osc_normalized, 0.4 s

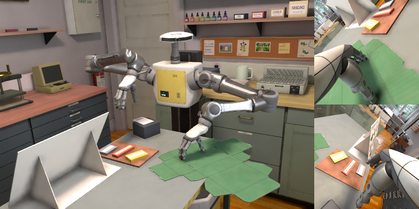R 562 2 223, 0 0 -100, 100 0 0, 104, tips 9 -10 133, 25 112 135, 7 113 135, -11 113 131. L 550 354 15, 3 0 -100, -88 47 -3, 104, tips 8 12 132, 25 -108 136, 7 -114 135, -11 -113 131. Base. Camera 1627 887 637, -80 -53 -30, -54 84 -5

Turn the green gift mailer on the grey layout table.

[0.000, 0.000, 0.000, 0.000, 0.000, 0.000, -1.00, 0.000, 0.000, 0.000, 0.000, 0.000, 0.000, 0.000, 0.000, 0.000, 0.000, 0.000, 0.000, -0.293, 0.040, 0.001, 0.002, 0.002, -0.120, -0.76, 0.000, -0.017, 0.006, 0.000, 0.020, 0.008, -0.004, 0.015, -0.002, 0.000, 0.000, 0.000, 0.000, 0.000, 0.000]
